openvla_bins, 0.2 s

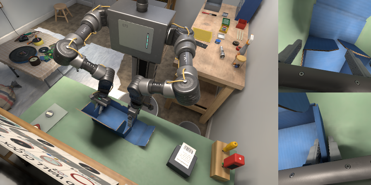R -265 121 1010, -31 85 42, -88 -43 22, 19. L -32 159 955, -13 73 67, -43 57 -70, 101. Base. Camera 922, 5 -61 -79

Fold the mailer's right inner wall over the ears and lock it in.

126 132 135 128 129 127 22 128 128 128 128 128 128 235 128 128 128
